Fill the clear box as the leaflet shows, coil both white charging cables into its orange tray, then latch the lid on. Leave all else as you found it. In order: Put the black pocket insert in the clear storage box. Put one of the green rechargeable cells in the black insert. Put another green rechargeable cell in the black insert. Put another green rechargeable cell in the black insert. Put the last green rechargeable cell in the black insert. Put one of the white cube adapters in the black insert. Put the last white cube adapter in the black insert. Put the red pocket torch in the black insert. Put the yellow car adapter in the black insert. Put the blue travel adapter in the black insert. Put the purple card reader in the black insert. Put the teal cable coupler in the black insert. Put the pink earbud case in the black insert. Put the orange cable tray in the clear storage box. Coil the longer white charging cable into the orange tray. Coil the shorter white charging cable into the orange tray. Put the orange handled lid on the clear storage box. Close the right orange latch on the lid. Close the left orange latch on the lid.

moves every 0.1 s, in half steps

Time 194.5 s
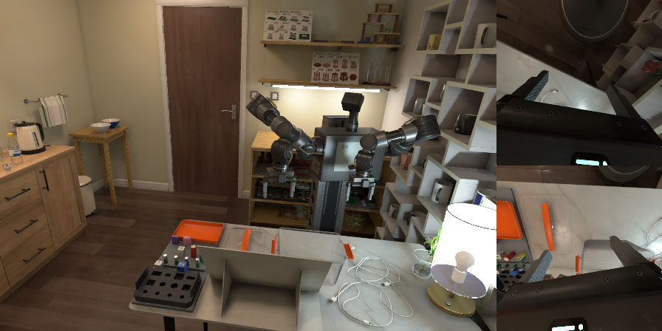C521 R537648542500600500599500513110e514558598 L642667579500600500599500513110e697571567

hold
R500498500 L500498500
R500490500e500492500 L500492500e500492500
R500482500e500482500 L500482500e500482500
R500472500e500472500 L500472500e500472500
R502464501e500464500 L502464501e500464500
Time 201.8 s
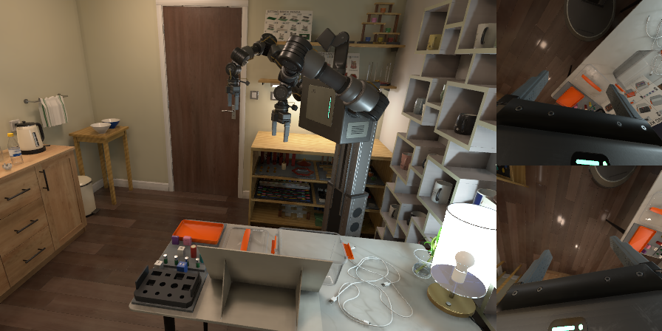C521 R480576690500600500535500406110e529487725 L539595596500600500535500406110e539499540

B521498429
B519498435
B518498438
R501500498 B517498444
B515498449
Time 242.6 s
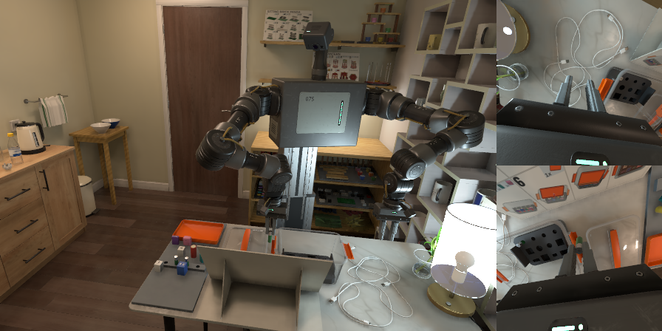C521 R529663491500600500402500520013e480571464 L629655475497600491400497505026e683554490

R620498492500494500500e646484461
R619502489500494500500e634492479
R616512490497494501500e623508494
R612530490493494501500e616526506
R598554489487496499500e605542518
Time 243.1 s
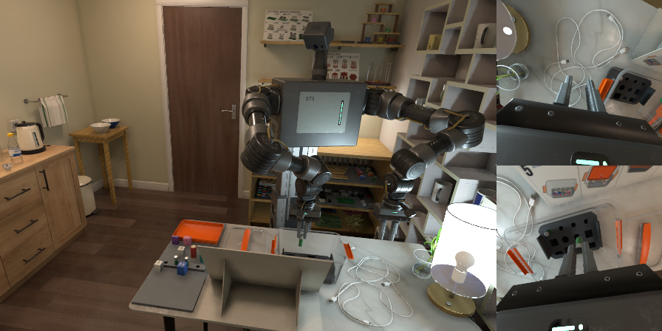C521 R559665489499600498401499515013e514571459 L629655475497600491400497505026e683554490

R580578488481496501500
R554596489476496502500
R529598493476498502500e546584544
R507578495479500500500
R498554496487500499500
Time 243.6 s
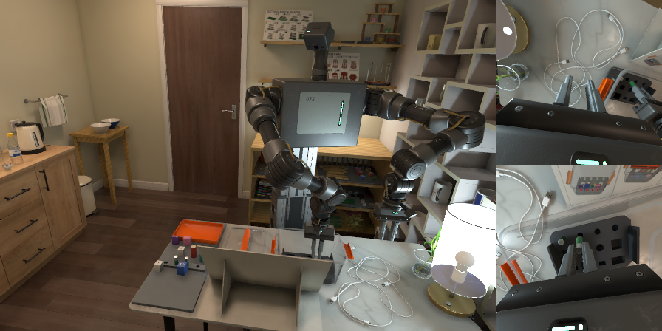C521 R572687487497598481401499513013e530588468 L629655476496600491400497505026e683554490

R496528495491500500500
R498510499
hold
hold
hold
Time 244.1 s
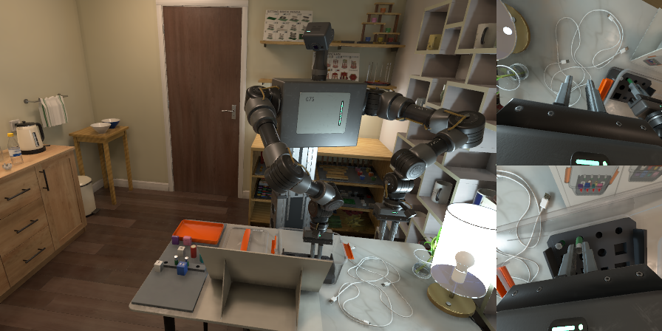C521 R571690486497597477401500513013e531591470 L629655475497600491400497505026e683554490

hold
R500502500
R500506500500498500500
R501510503
R501512503
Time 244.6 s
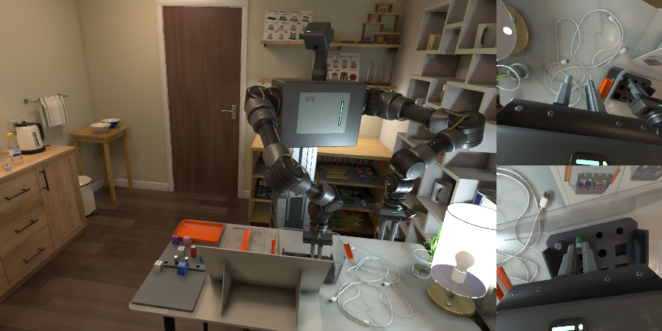C521 R572692486497597478401500512013e531591470 L629655475497600491400497505026e683554490

R501512503
R500510500
R500508500
R501504503
R500502504
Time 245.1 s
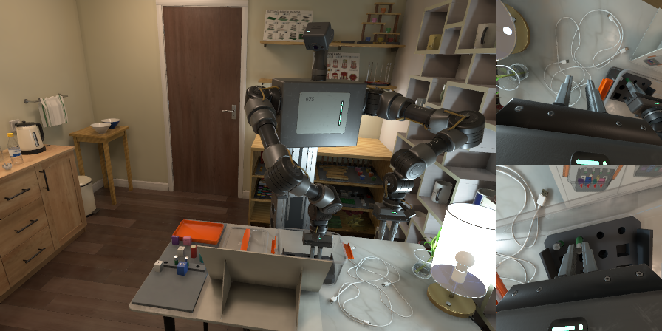C521 R572694487497597478401500512013e531593471 L629655475497600491400497505026e683554490

R502500505
R501500503506500501500
R498500499514500499500
R498500495520500497500
R499502493521500496500
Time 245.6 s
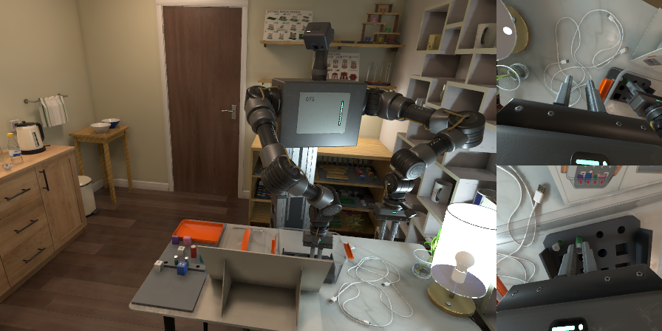C521 R572694486498599487401500512013e528592470 L629655475497600491400497505026e683554490

R500502491518500496500
R499504493515500497500
R500506496513500498500
R499508497510500499500
R499510497507500499500
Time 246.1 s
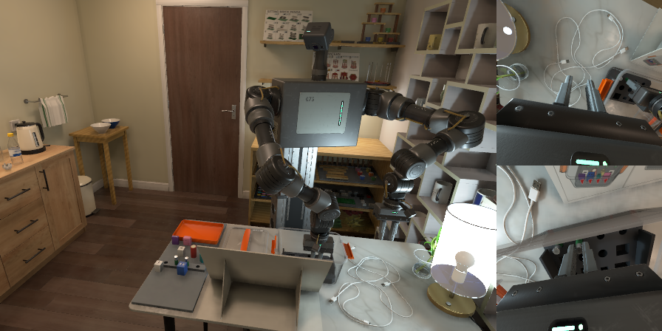C521 R572696485500600499401500512013e524591469 L629655476497600491400497505026e683554490

R499512497
R498512499
R499510502
R500510500
hold
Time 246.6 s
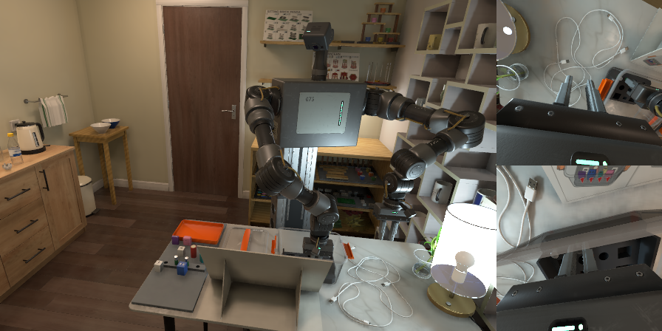C521 R571698485500600500401500512013e524593469 L629655476497600491400497505026e683554490

hold
R500500500
hold
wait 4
R500500500500500500510
R500500500500500500506
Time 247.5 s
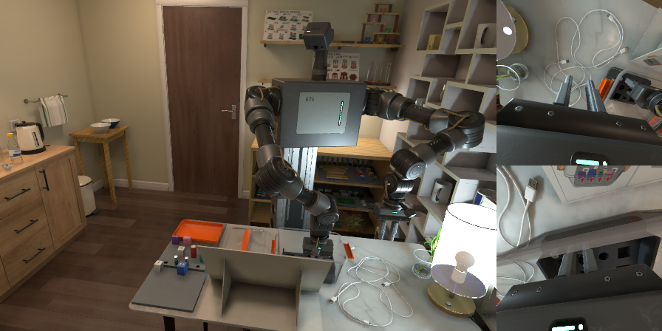C521 R571698485500600500401500512021e524593469 L629655475497600491400497505026e683554490

hold
hold
hold
hold
R500486500
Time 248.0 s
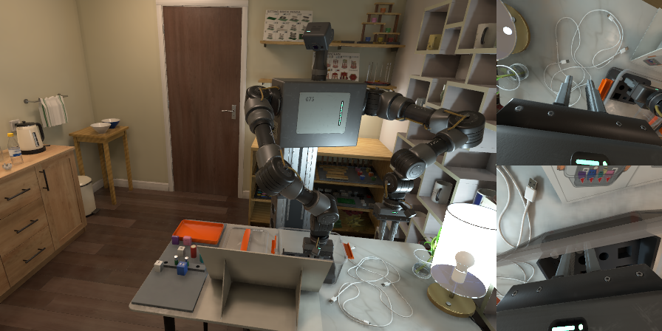C521 R571698485500600500401500512019e524593469 L629655475497600491400497505026e683554490

R497460501
R488432500
R474408501500502500500
R452404503
R426416504502504501500
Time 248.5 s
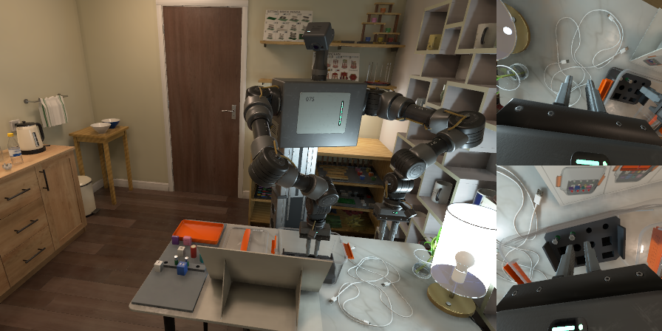C521 R565679485500600499401500513019e517583463 L629655475496600491400497505026e683554490

R403442505502506501509e412454480
R390466504502508501500e398466490
R381484506502508501500
R380494508502508501500
R380498508500506500500
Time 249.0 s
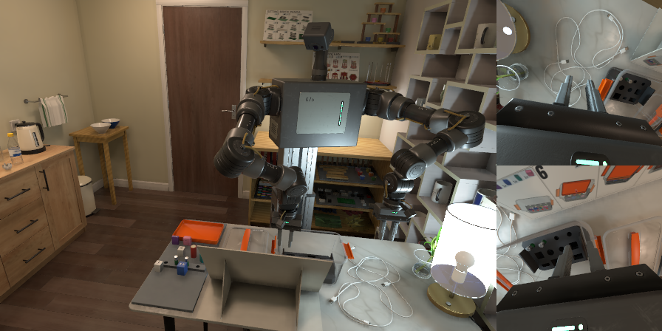C521 R537672487500600500402500520028e490575462 L629655475497600491400497505026e683554490

R382500509500508500500
R382500509500508500500
R383500507500508500500e377476555
R381500506500506500500
R384500506500506500500
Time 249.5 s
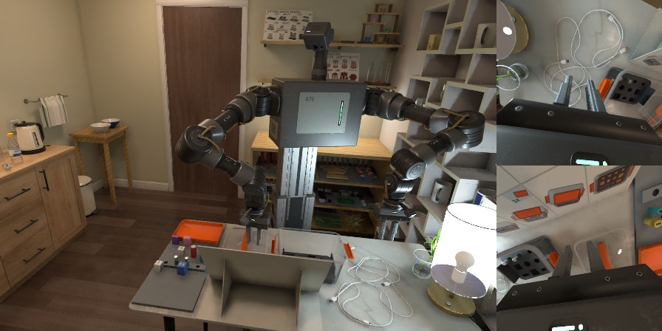C521 R507672489500600500403500526028e458570475 L629655475497600491400497505026e683554490

R383500507500508500500
R382500505500508500500
R381500506500508500500
R381500506500508500500
R381500506500508500500
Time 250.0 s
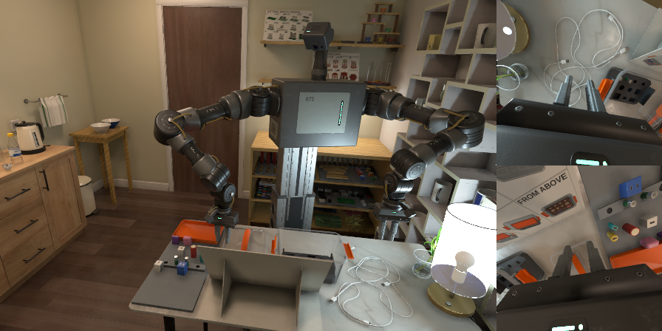C521 R477672490500600500405500532028e432563499 L629655475497600491400497505026e683554490

R383500507500508500500
R386504507500508500500
R386512507499506502500
R396534505499506502500
R417564504
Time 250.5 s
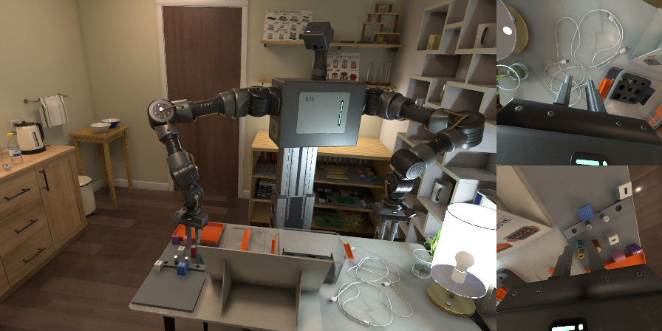C521 R449677492500600500408500538028e422557517 L629654476497600491400497505026e683554490

R445578503500504500500
R474570501
R493546501
R500522500
hold
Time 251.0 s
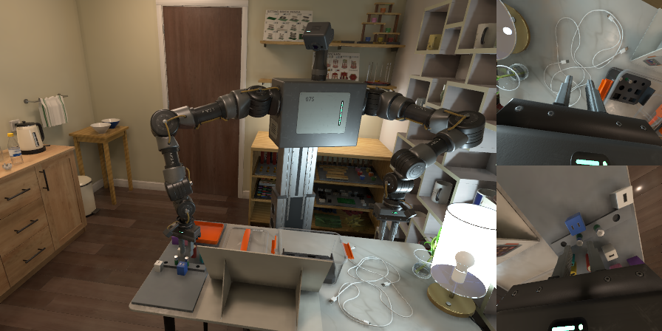C521 R443690492500600500408500539028e425564513 L629655475497600491400497505026e683554490

hold
R500500500
hold
hold
R502478501
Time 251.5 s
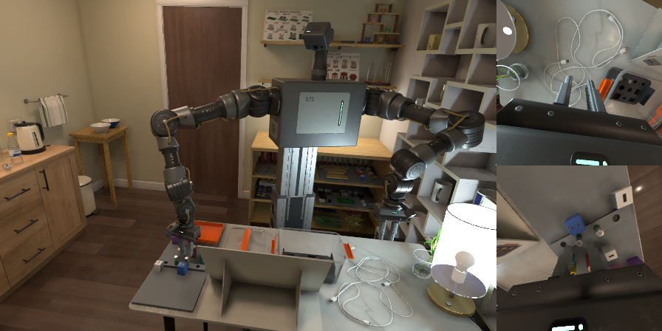C521 R443690492500600500408500539028e425564513 L629655475497600491400497505026e683554490

R502456501
R500446500
R499454502
R500470500
R500488500
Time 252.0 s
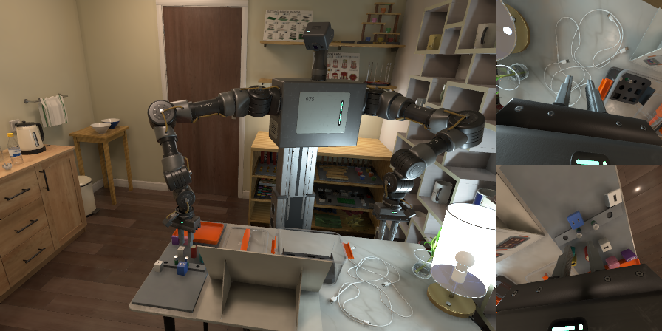C521 R443679492500600500408500539028e421558519 L629655476497600491400497505026e683554490

hold
R500500500
hold
hold
R502516501
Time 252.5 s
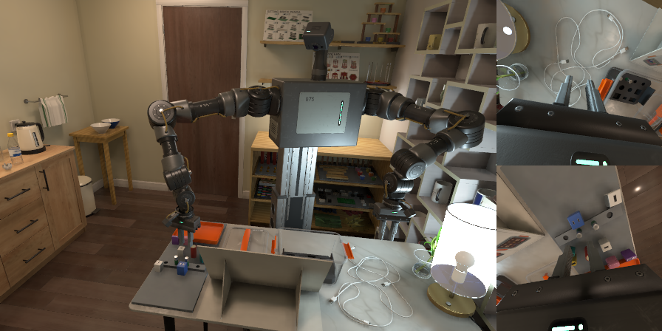C521 R443679492500600500408500539028e421557519 L629655476497600491400497505026e683554490

R500534500
R500546500
R500546500
R500544500
R500544500e518526473
